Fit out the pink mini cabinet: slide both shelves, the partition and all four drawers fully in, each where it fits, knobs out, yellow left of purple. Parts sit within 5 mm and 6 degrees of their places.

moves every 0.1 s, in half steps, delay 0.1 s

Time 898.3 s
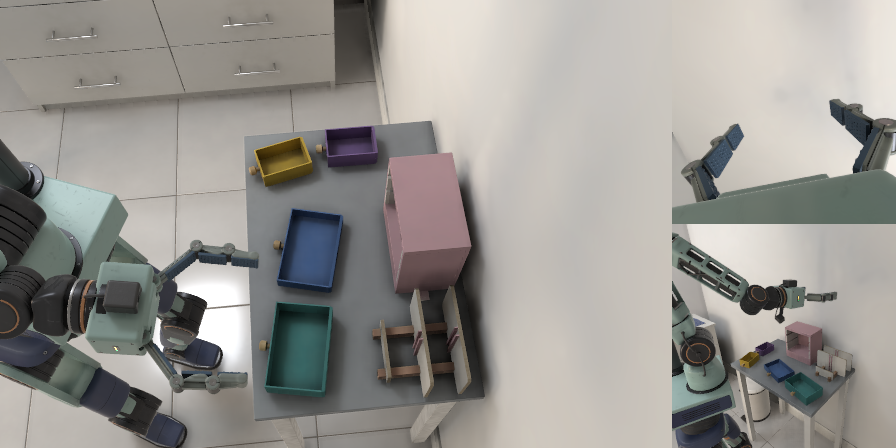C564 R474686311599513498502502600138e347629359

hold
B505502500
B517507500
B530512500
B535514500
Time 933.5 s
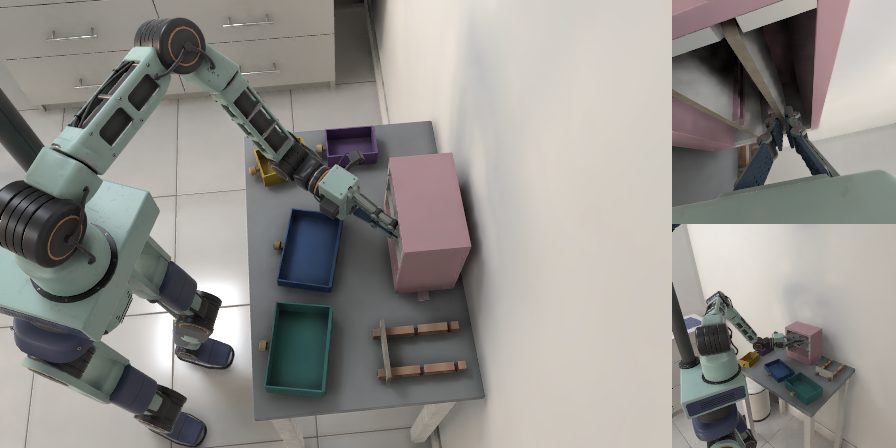C564 R529785386580501441501400498005e428708436

hold
hold
hold
hold
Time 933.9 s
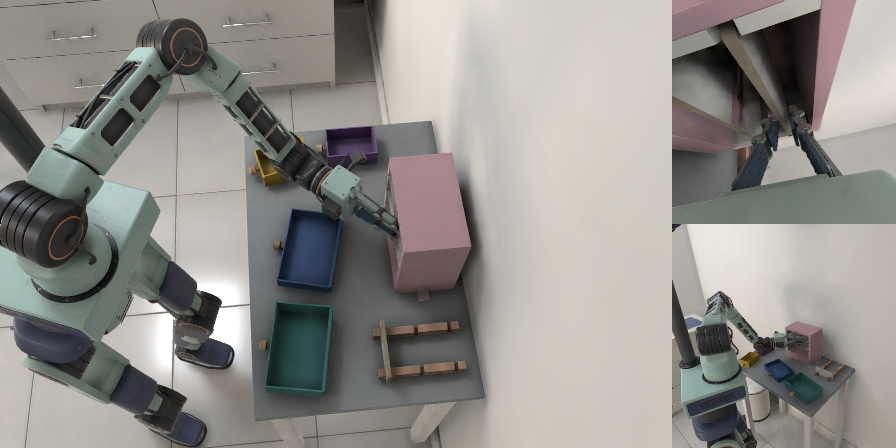C564 R530785385580501441501400498018e429708436

hold
hold
R477500498
R455500496
R449500495501498504500
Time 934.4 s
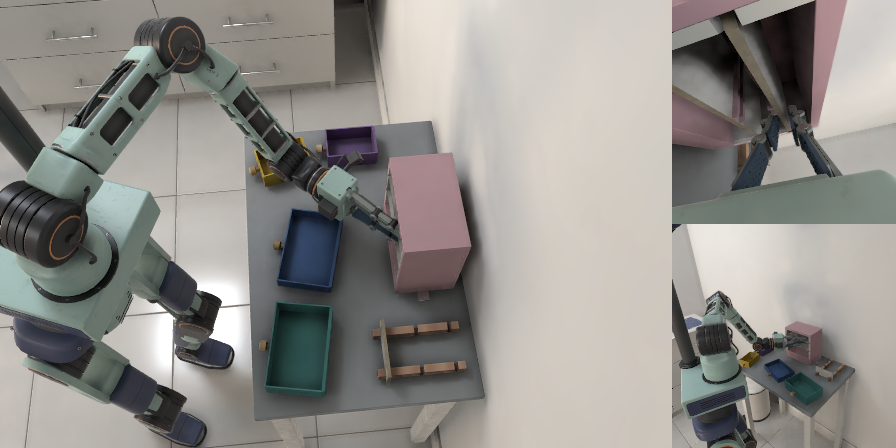C564 R526785385581502441501400498018e428708437

R458500493503498510500
R471500487505496519500
R479500481509494526500
R482500471510492531500
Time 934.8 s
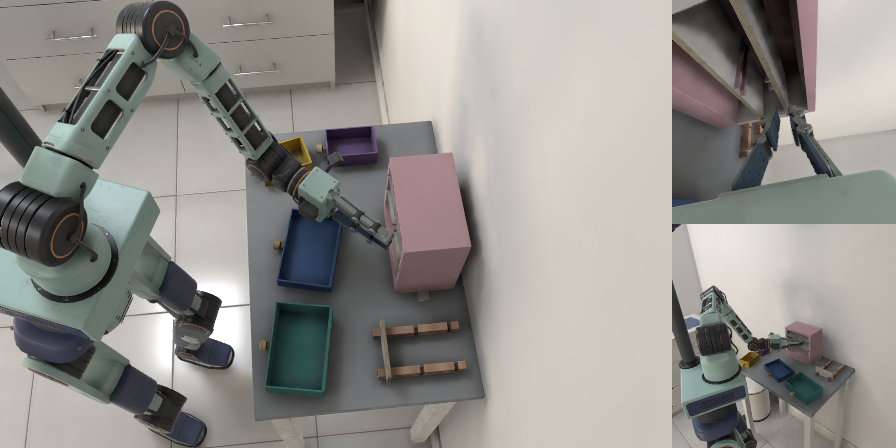C564 R518785383582512444511401496018e423701438

R482500463511492532508
R484502459512492534500
R489502458512490534500
R491500458512490534500
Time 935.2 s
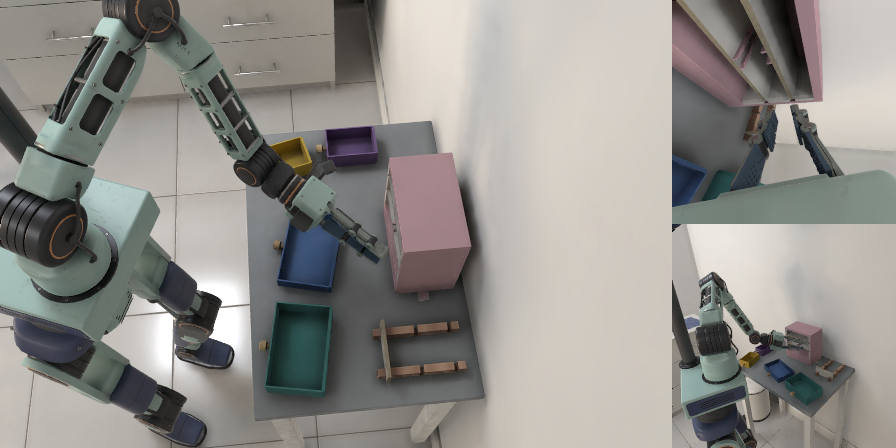C564 R514785375579536451536407489026e423684433

R495498460512492534500
R500498462512492534500e530424426
R502498465511490532500e529430419
R505498468513490531500e529434412
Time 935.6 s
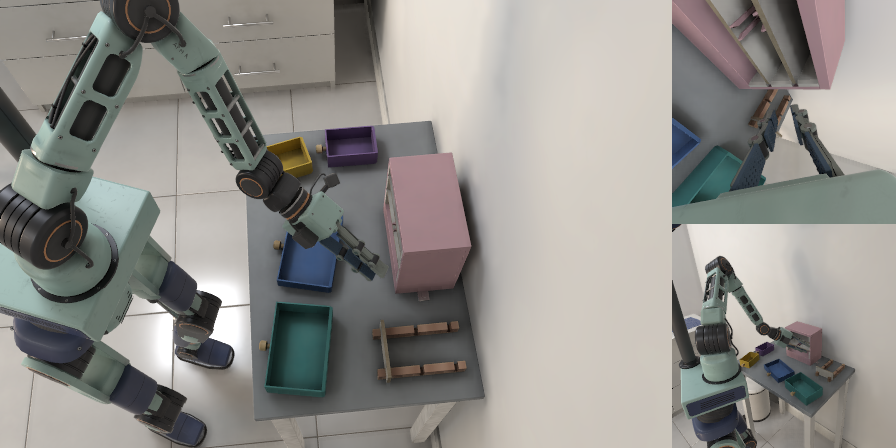C564 R514785367570560461559421484026e429667418

R507496468514492533500
R510496468515492534500
R512496470517490533500
R512498470517490530500
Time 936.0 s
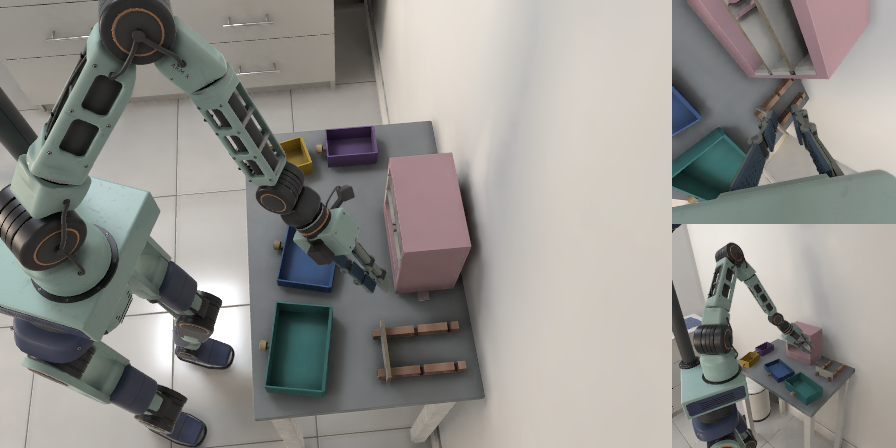C564 R515784360555579473577439482026e435654399

R514498470517492530500
R515502467518490529500e529490412
R514506463521490529500e534500415
R514510460524488527500e538512417
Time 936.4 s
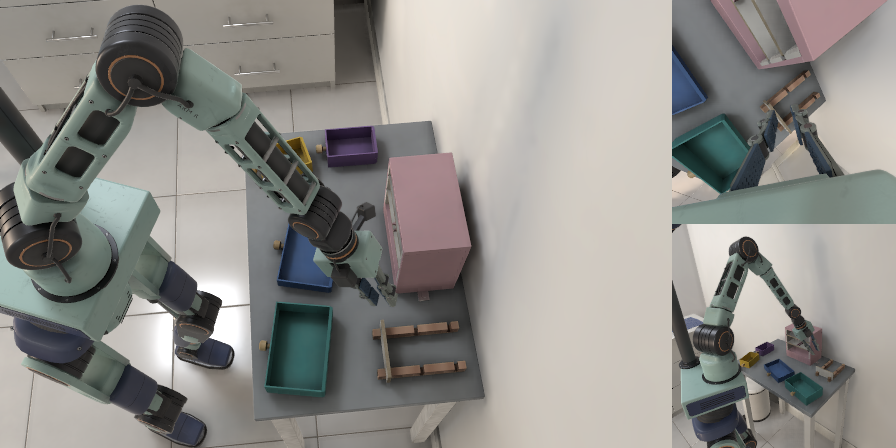C564 R518784353538592487590460481026e441649379

R513516453523486525500e542524422
R511522450525486521500e545534416
R512526441528486518500
R509532436528484516500
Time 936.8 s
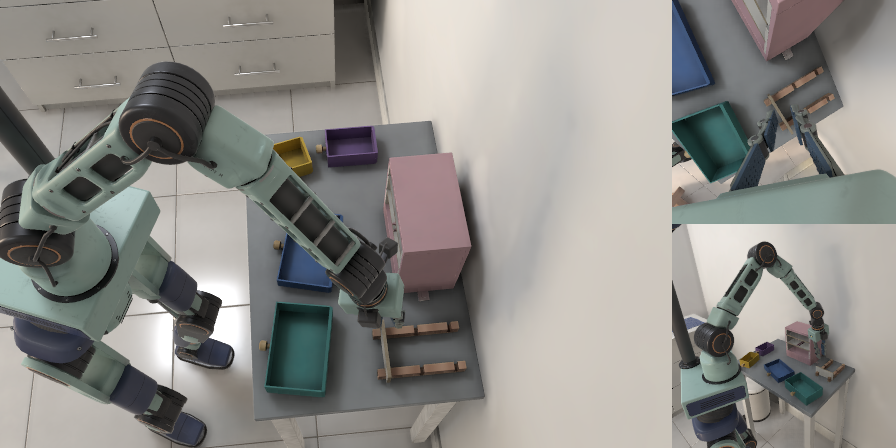C564 R521787342521598508597481485026e450653362

R508536431530482514500
R505538434529482513500
R505538434529482510500
R504536445528480508500
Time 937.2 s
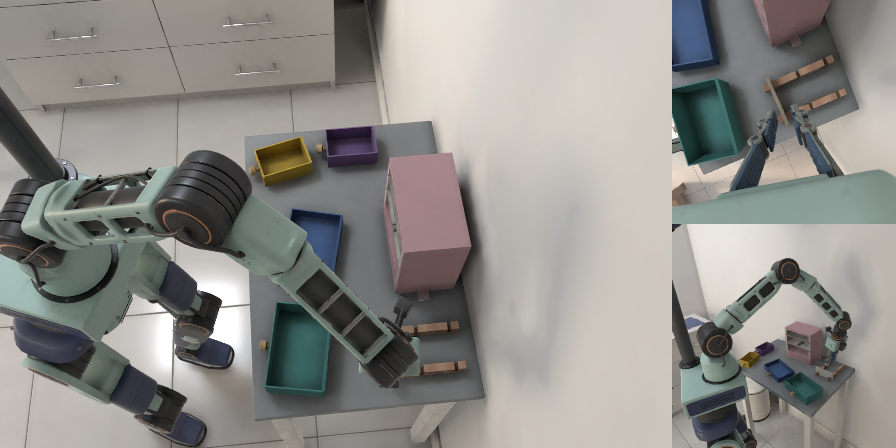C564 R523794329509596528600493494026e460667341

R503530456526480507500
R500520474521484506500
R499512486515490506500
R500506497508494504500
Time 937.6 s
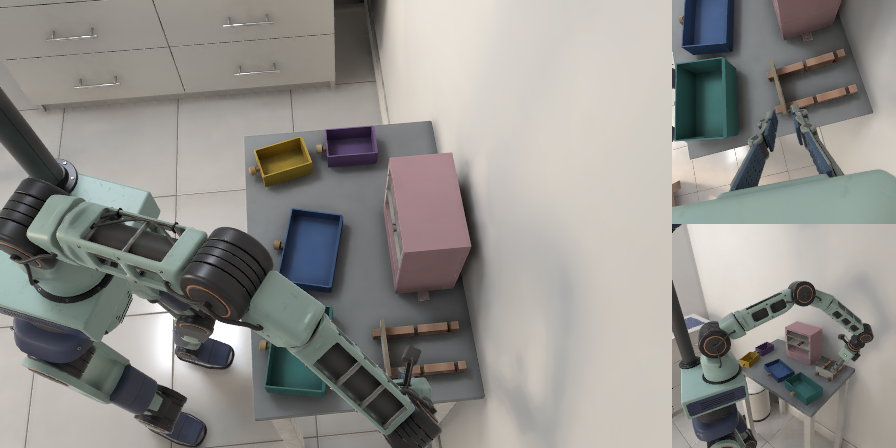C564 R523800319496588548600499508026e464687325

hold
hold
hold
R501518507500502500500
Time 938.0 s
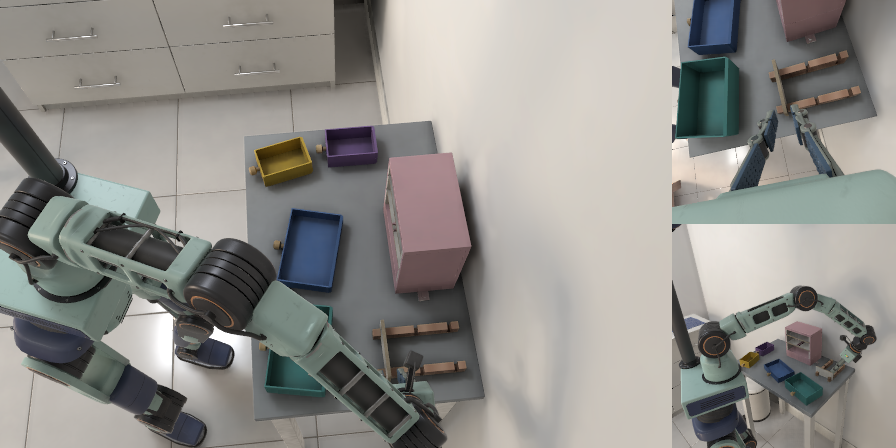C564 R523801319495587550599500510026e465691323

R499536514
R497542515501500502500
R497536513
R499530511
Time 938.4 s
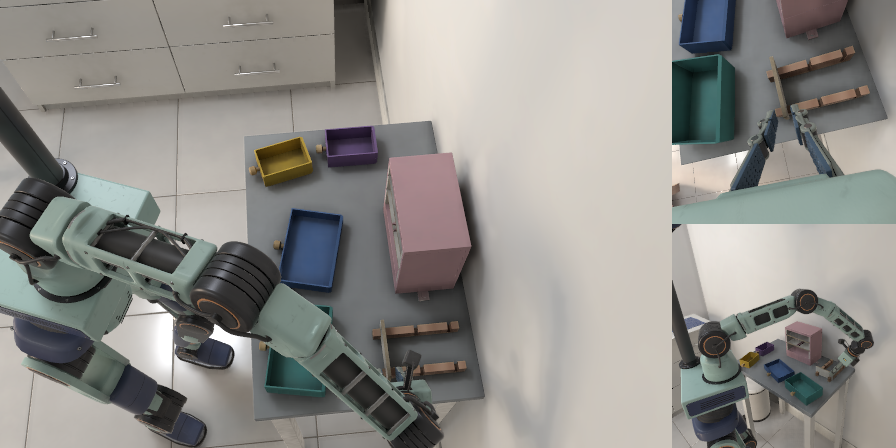C564 R523808322494586550600501510026e466694323

R499522508
R500512503
hold
R500500500
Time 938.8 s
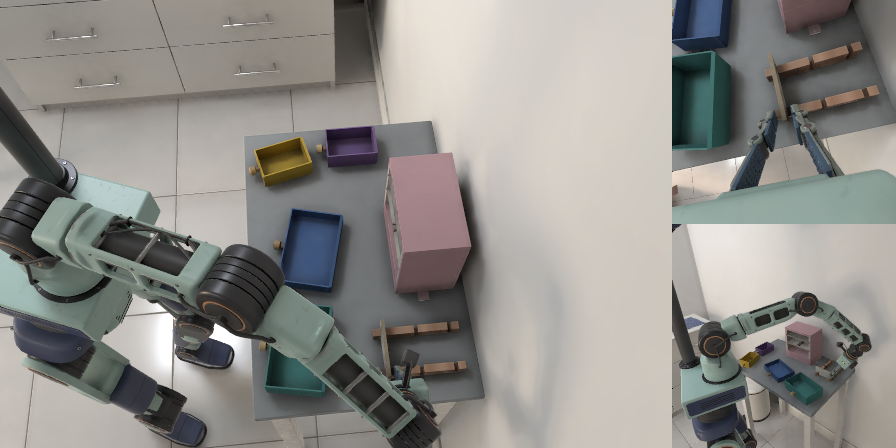C564 R523812323494586550600501510026e467697324

R500500500500500500474
hold
hold
hold
hold
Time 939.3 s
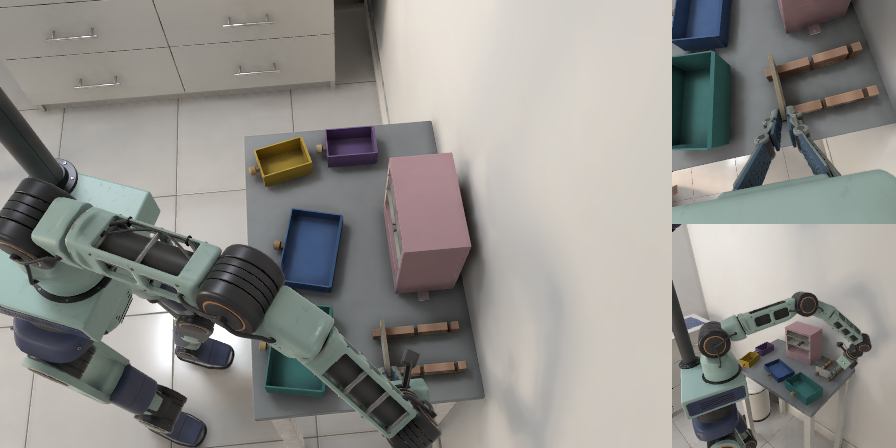C564 R523812323494586550600501510006e467697324

hold
hold
hold
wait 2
R500480500
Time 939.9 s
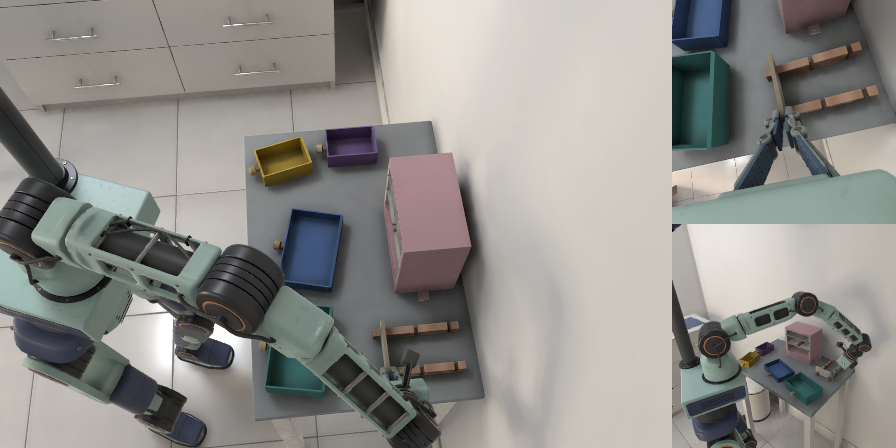C564 R523812323495586550600501510005e467697324

R500462500498502501500
R498458501496508501500
R497468505496516501500
R492472512494526502500
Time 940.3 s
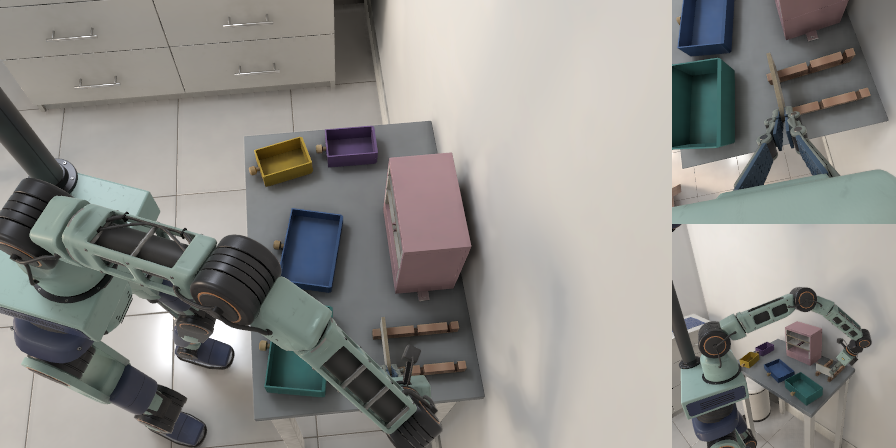C564 R523806323496587549600501507005e466691326

R488474523493532504500
R481472536491536505500
R474474547490536503500
R466476556491536502500
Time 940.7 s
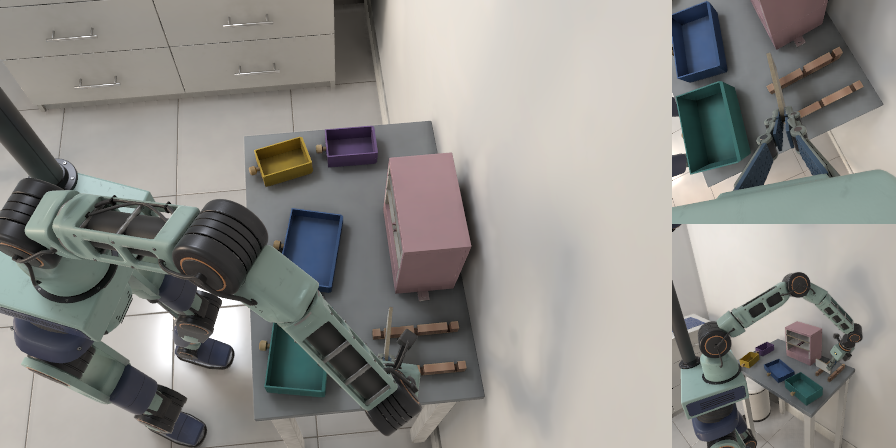C564 R520800328505590544599503484005e463677332

R462476564494538502500
R460478571496538501500
R457478577496538501500
R453480582496536501500e452438539
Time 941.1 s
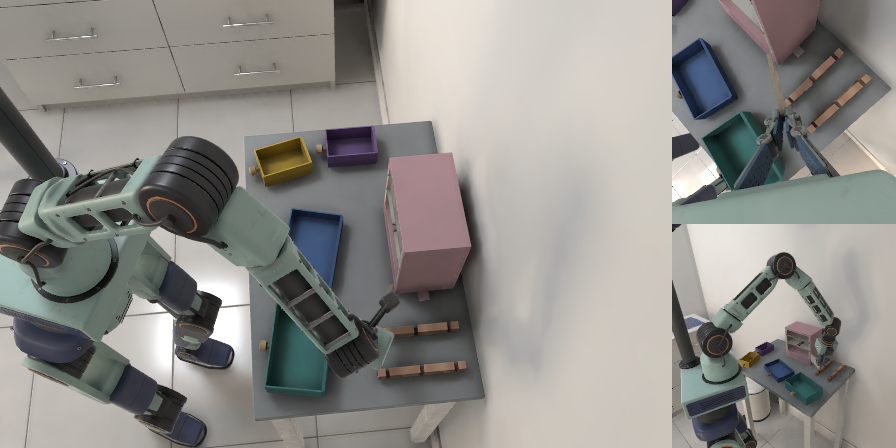C564 R512795342516592536590502456005e455660344

R455482584497536500500e450446533
R458482584499536498500e451454532
R459484583502536499500e456460525
R463486574502534499500e464468516
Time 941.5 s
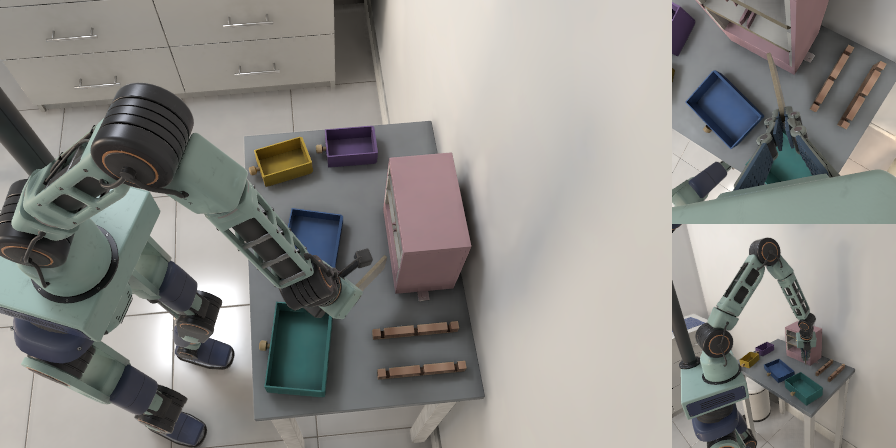C564 R504791358525593528576500435005e444648352

R468490562500528497500e472478523
R473492556502526496500e479484556
R477494557502530496500e477488589
R480492561502534496500e470492599
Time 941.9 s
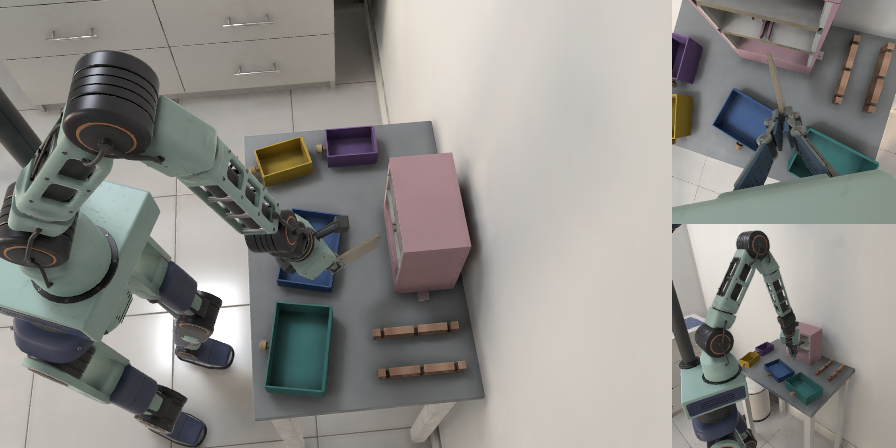C564 R495788374533592521557498418005e437643359

R486492555503536495500e465496599
R491492552504538492500e460502600
R499494542505536491500e463508590
R505494532505534491500e467512579
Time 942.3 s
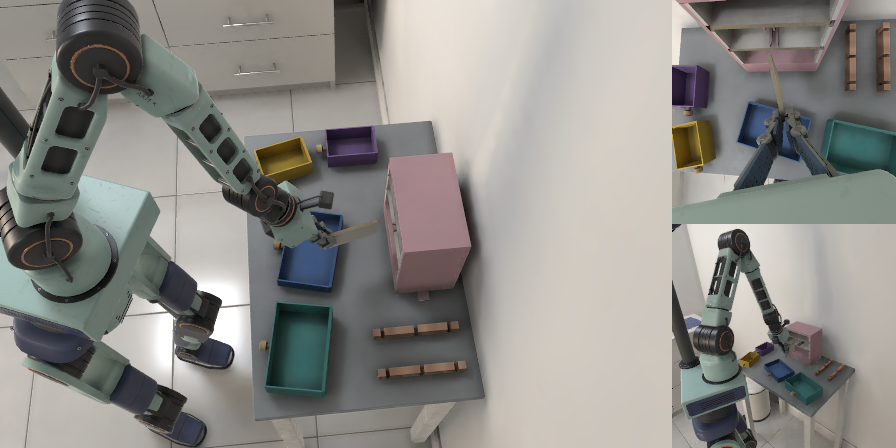C564 R492786387542590513533498406005e430642381

R511496520504528492500e477512560
R513498510502522493500e486512543
R509500505503514495500e493508524
R503500500500504497500e496504508
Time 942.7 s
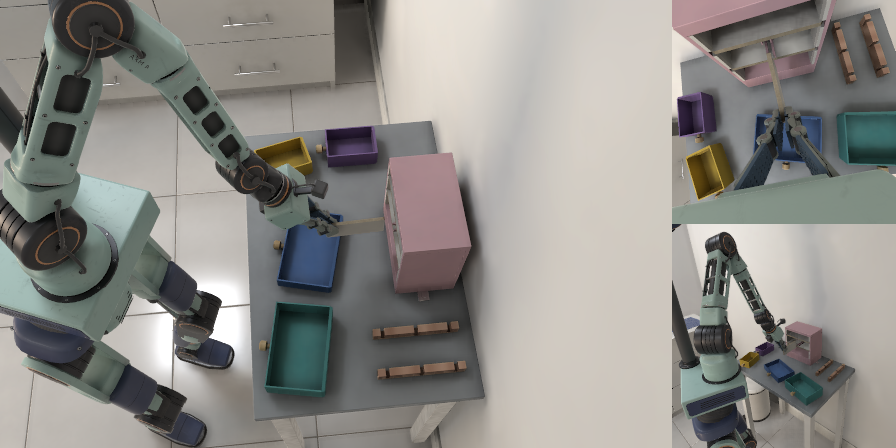C564 R493785391549587506512500401005e425644394

hold
hold
R509500505501500502500
R518500509
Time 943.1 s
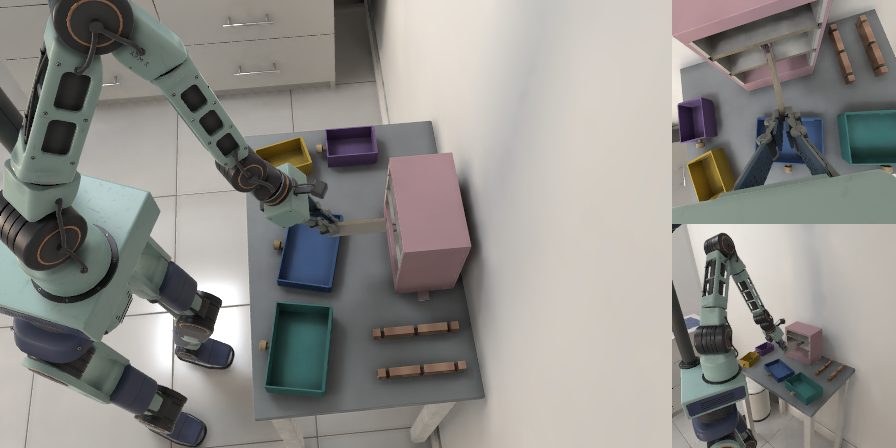C564 R494785391550586505510500401005e424644395

R522500505501502502500
R524500504
R521500504
R524500504
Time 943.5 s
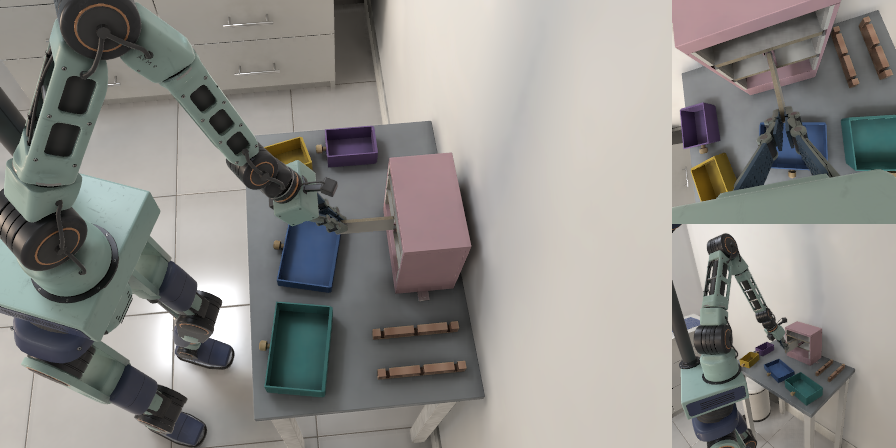C564 R498785393549587505509501400005e427645393

R535500502
R549500503
R561500505
R566500505
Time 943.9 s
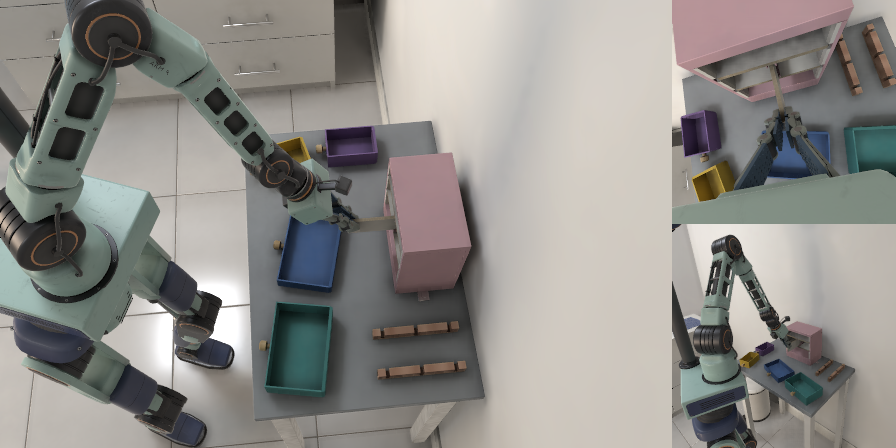C564 R505785394549587505509501400005e431646391

R561500505
R549500503
R530500502
hold
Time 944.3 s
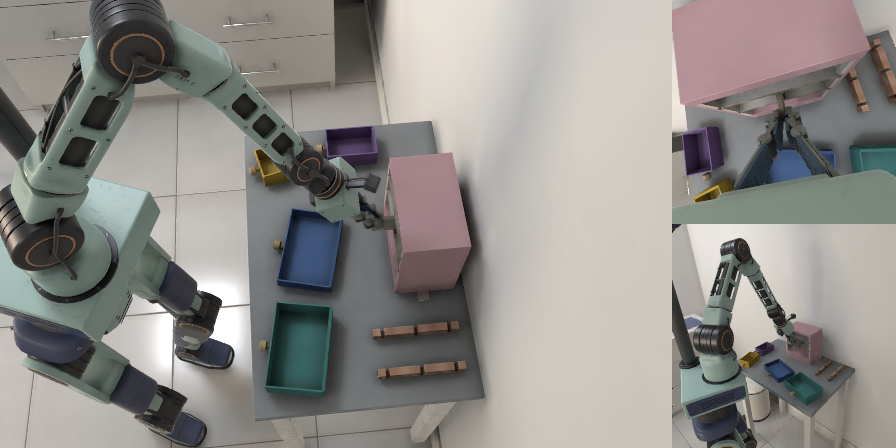C564 R517785395549587505509501400005e437649388

hold
hold
R500500500500500500512
hold
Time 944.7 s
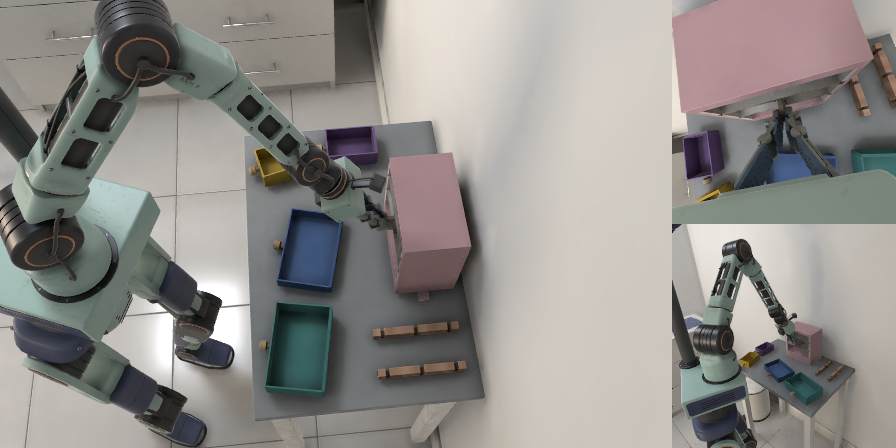C564 R518786395549587505509501400005e438650387

hold
hold
hold
hold
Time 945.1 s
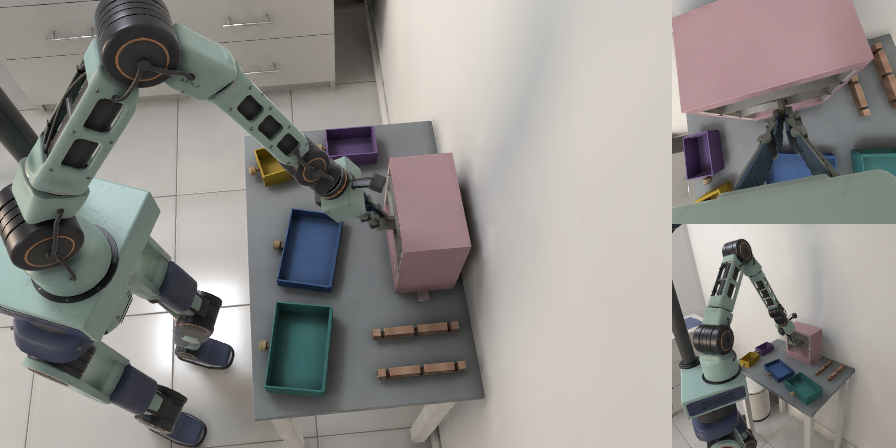C564 R518785395549587506509501400008e438650387

hold
hold
R492504499500500497500
R477508498501500492500
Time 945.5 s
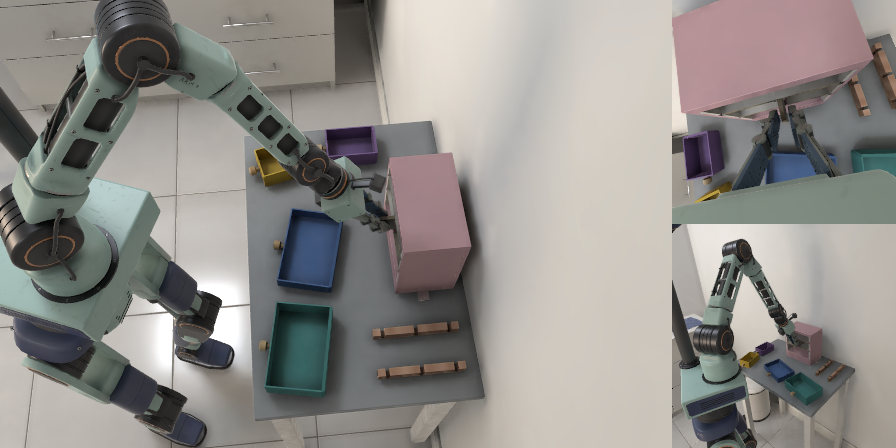C564 R518786395549587506509501400018e438650387

R467512498501500486500
R465512498500500484500
R472512497500500484500
R483512498501500486500
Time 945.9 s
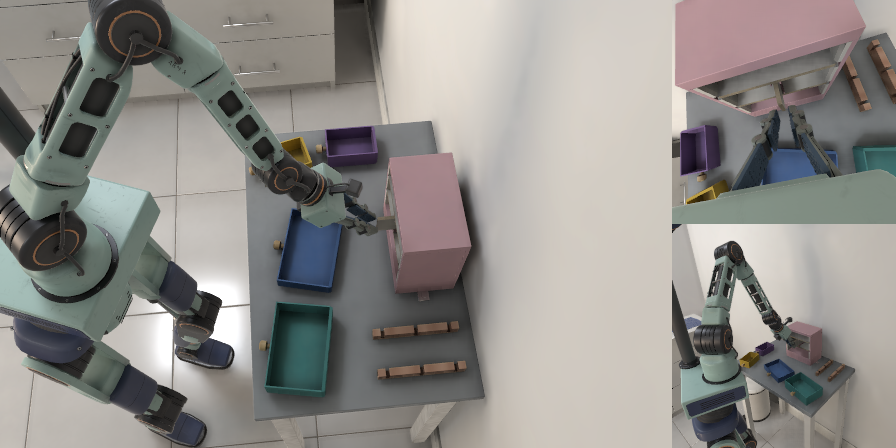C564 R512788394556582506510501400018e434652397

R494510499501500486482
R503506500501500486500e496528542
R514504501501500486500
R525504503501500486500
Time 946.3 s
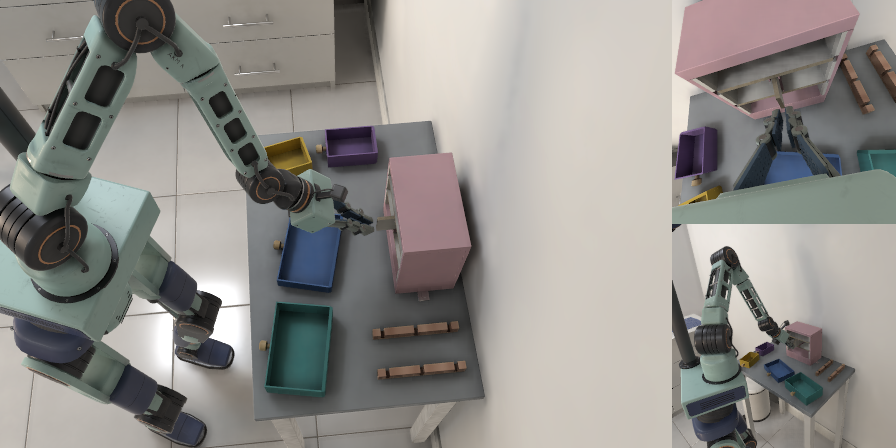C564 R511790394566575507510501400002e432657406

R534504503501500486500
R537502504501500486500
R534502503500500490500
R530500502
